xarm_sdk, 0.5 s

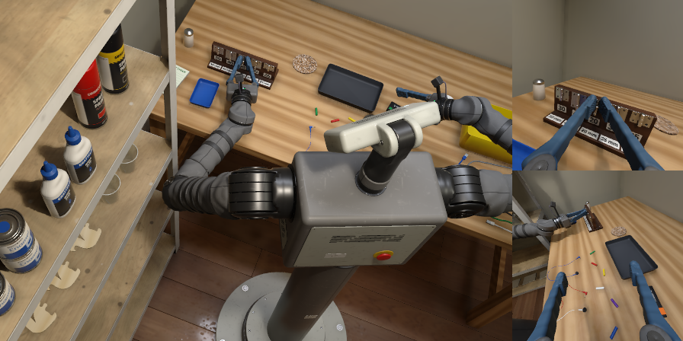R 474 -249 168, 47 69 -55, 82 -57 -2, 124. L 716 195 86, 99 -10 -3, -10 -100 0, 7. Camera -526 396 1495, 50 -13 -86, -7 -99 11
right.set_servo_cartesian([473.9, -249.1, 168.0, -178.1, -56.5, 53.5])
right.set_gripper_position(850)
left.set_servo_cartesian([716.0, 195.3, 85.7, 173.1, -88.3, 1.2])
left.set_gripper_position(46)

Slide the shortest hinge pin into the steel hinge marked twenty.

left.set_servo_cartesian([726.0, 194.4, 85.5, 176.1, -88.2, -1.7])
left.set_gripper_position(55)
